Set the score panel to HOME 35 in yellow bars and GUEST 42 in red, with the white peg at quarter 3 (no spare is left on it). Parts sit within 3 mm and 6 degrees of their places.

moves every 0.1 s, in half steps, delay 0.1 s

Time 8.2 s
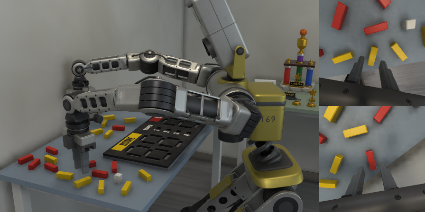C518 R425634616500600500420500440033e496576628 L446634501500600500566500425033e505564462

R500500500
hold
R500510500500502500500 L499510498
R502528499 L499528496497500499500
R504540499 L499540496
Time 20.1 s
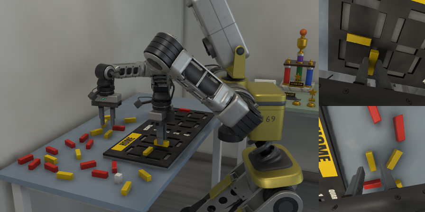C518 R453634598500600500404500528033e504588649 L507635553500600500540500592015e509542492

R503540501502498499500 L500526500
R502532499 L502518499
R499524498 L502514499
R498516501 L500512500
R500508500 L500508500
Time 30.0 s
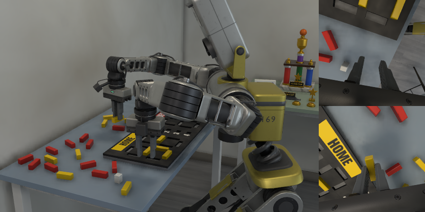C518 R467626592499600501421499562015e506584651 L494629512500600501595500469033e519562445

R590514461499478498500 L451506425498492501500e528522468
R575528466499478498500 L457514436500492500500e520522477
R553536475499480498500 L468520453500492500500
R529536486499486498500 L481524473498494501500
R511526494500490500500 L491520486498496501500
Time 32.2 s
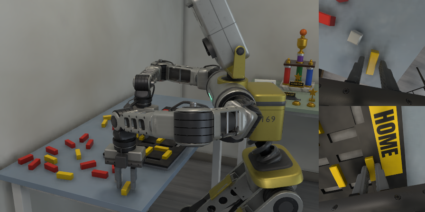C518 R490641582500600499409500541019e507591653 L481644492499600500598501478028e525573436

hold
R500488500 L500496500
R500466500 L500490500
R492454501 L501470502
R478456503500498500500 L504444507500502500500e509476501
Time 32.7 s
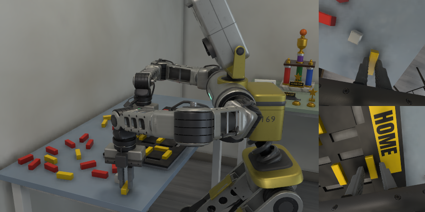C518 R490638582500600499409500541033e507590653 L481643492499600500598501478015e525573436

R459464504500496500500 L514432523499504498500e503466510
R446476507500496500500 L528438550499506498500e492464519
R439484507500494500500 L541454571500506500500e480464529
R437490505500494500500 L549472583500506500500e470464539
R435496506500496500500 L551488587e465466547
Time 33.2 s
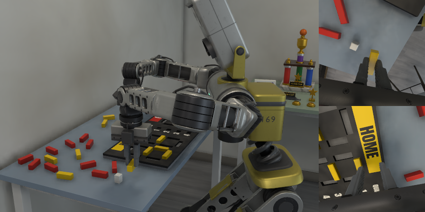C518 R479630584500600499407501538033e505586650 L486628502499600500597501474015e524564440

R435500508500496500500 L551498589502504499500e461468556
R435500508501494502500 L551500589502506499500
R435500508501494502500 L551500589502506499500
R435500508501496502500 L551500589500506500500
R435500508501496502500 L551500589500506500500e467470588
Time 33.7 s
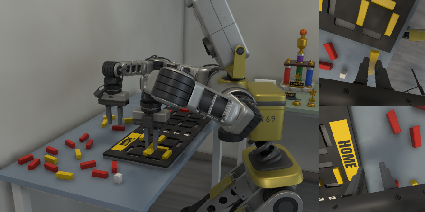C518 R461629585501600500406501533033e501585644 L500626526499600500595501470015e513555457

R435500506500494500500 L552500591502506499500e473472593
R435502506500494500500 L551500589502506499500e478478597
R435502508501494502500 L551502589502506499500e483482600
R435504508 L551504589501506497500e490486602
R441510506501496502500 L547512582502504499500e495494596
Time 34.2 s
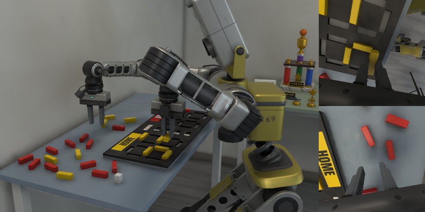C518 R443629587501600500404501528033e496585634 L515627551499600500593501464015e505548484

R449516504501494502500 L539524569502504499500e496504585
R461520504 L528532550502506499500
R478520503501496502500 L514532525
R492514501 L505524509500502500500
R497506499 L501512502
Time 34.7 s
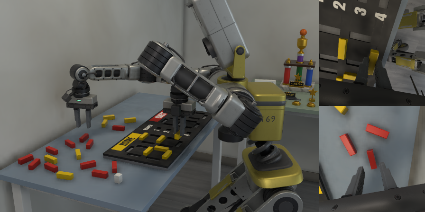C518 R431633588500600500403500525033e493586623 L524632567500600500592500460015e504549504

hold
hold
hold
R500518500 L500512500
R501534497 L500524500502500499500
R502540499 L499526498
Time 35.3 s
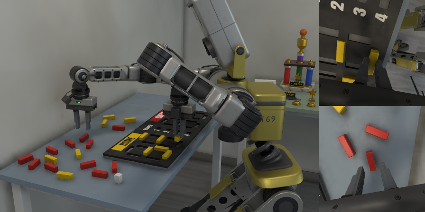C518 R430635588500600500403500524033e493587623 L524635568500600500592500460015e503550506

R502534499498502501500 L499520498
R500524500 L500514500
R500516500 L500512500
R499508498
hold
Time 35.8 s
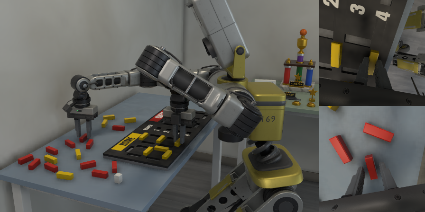C518 R431644588500600499403500525033e493591624 L524641567500600501592500460015e502552507

R500500500
hold
R500500500500500500467 L498500501500500500518
hold
hold
hold
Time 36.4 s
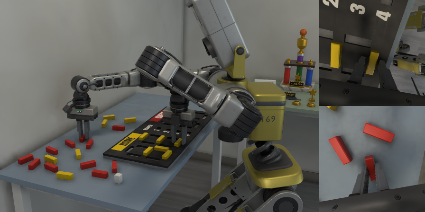C518 R430644588500600499403500525015e493591624 L524641567500600501592500460033e502552507

R500498500 L500496500
R500492500 L500480500
R501482502 L498460501
R505456503 L480454496500496500500
R513434508500502500500 L458458492500492500500
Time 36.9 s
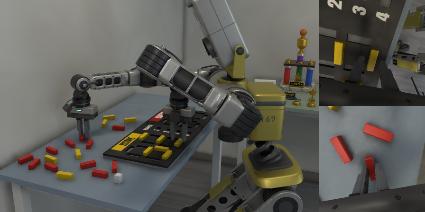C518 R431642588500600500403500525015e493590624 L523637567500600501592500460033e503551505

R538432526 L440470490500488500500
R561444546499504498500 L427480490500484500500
R578466559499504498500 L422490487498482501500
R585484561499504498500 L420498486498482501500e495508478
R588494564501504497500 L420500488500484500500
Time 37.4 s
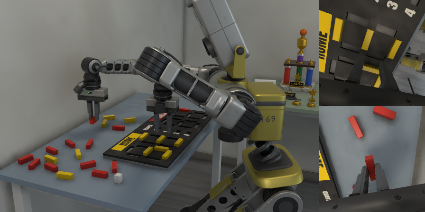C518 R443627597499600499404499527015e499584641 L507629564500600501596500472033e502551496

R588498564501504497500 L420500488501484502500
R588502564499504498500 L422500485501482502500
R590502564499504498500 L422500487500482500500
R589502562499504498500 L420500488498484501500
R587502563499504498500 L420500488498484501500
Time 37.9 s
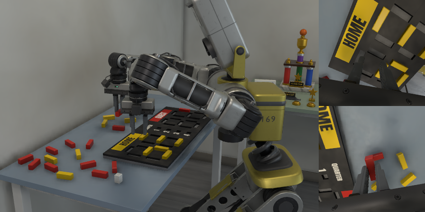C518 R467626615499600500405499531015e518586664 L485629560500600501599500488033e499556492

R588502564499504498500 L422500487501482502500
R588502564501504497500 L422500487501482502500e493514511
R587502563501504497500 L420500488500484500500e493514517
R587500563499504498500 L420500488500484500500
R588500564499504498500 L422500487500482500500
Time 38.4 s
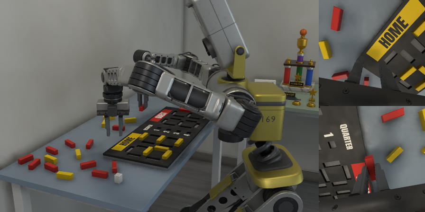C518 R490626632500600500406500534015e543588679 L463629556500600501600500504033e497561494

R590502564499504498500 L422500487499482503500
R587504563500504500500 L420504488499484503500
R585506561500504500500e617516492 L422506487501484502500
R574518554501504497500e604518484 L429512489500482500500
R558530543501504497500e586514479 L441516492500482500500
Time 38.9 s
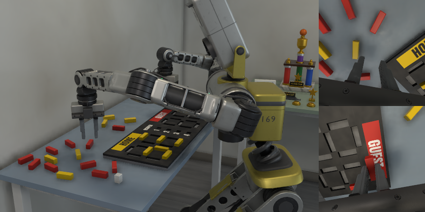C518 R514627650499600499407500538015e577591681 L441629552500600500598500520033e494570503

R536534526 L463520495501486502500
R516530512500502500500 L482520495499490503500
R506518505 L491512499
R501506502 L496504501
hold
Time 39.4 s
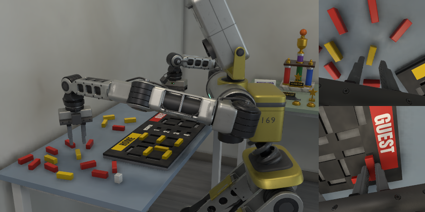C518 R523635657500600500408500540015e591592678 L432634551500600500595500531033e493579513

hold
R500514500500502500500 L499520498
R500526500 L500538494
R500524500 L501542496502502499500
R500518500 L499534498
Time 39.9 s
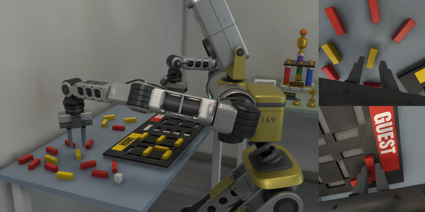C518 R523638657500600500409500541015e591592678 L432638550500600500595500531033e493580512

R500514500 L500526500500500500500
R500512500 L500518500
R498510501
hold
hold
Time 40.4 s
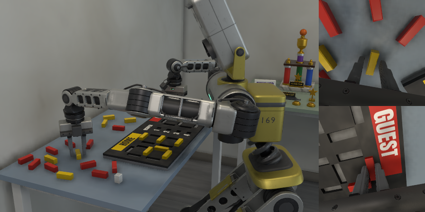C518 R523641657500600500409500541015e592591678 L432644550500600500595500531033e492583511

hold
R500500500501500502518 L500500500500500500467
hold
hold
hold
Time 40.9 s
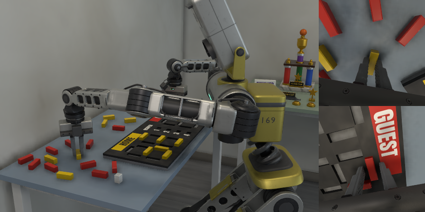C518 R523641657499600500409499541033e592591677 L432644550500600500595500531015e492583511

R500490500 L500496500
R500468500 L500492500
R486454494 L500476500500496500500
R460450486499496498500 L503454501500490500500
R434460477499492498500 L516440503500484500500
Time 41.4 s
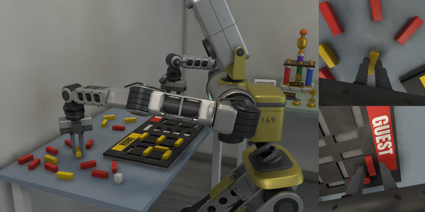C518 R522635656499600500409499541033e590591678 L432642550500600500595500532015e493582511

R418476472500490500500 L537438505500478500500e504434465
R410490468500490500500 L555448508500474500500
R408496468500490500500 L571466511499472498500
R406500467501488502500 L580482514501472497500
R406500467501488502500 L584490513500474500500
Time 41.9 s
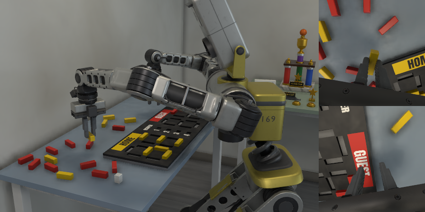C518 R500629648501600500405501533033e561589682 L444628552499600500586501551015e495566502

R408500468500490500500e405490480 L584496513499474498500e507476483
R408500468500490500500 L585500515499472498500e517464482
R406498469501488502500 L584500513502472499500e521456487
R408500468501488502500 L584498513500472500500
R406502469501488502500 L584506513499474498500
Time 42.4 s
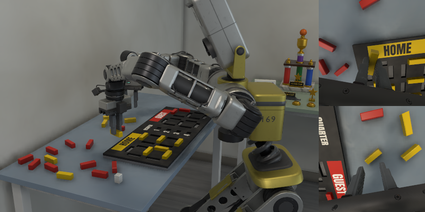C518 R471629638501600500402501521033e535587675 L469626557499600500568500573015e500555494

R406502469499488503500 L585508515499474498500
R413508471499490503500 L576516514499472498500
R423514474501490502500 L562526512500472500500
R441520481501490502500 L542532508502476499500
R465524490501490502500 L520530504502480499500
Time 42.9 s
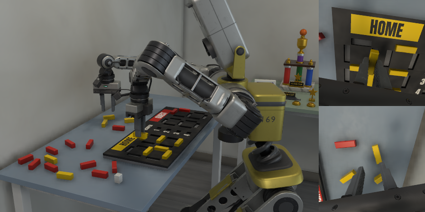C518 R450630630500600500401500512033e514586661 L488630560499600500549501587015e504547496

R483522499 L507520502500488500500
R494510500500498500500 L502508499
R500502500 L499502498500498500500
hold
hold
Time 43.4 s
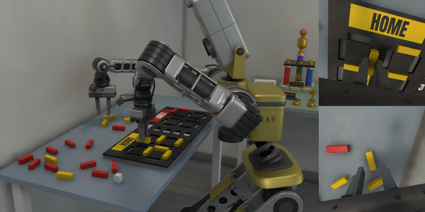C518 R445634629500600500400500507033e510588657 L491635561500600500540500592015e504548497

hold
R502516499 L500514500
R501534497 L500526500
R501540497 L501526502
R502534499 L501520502
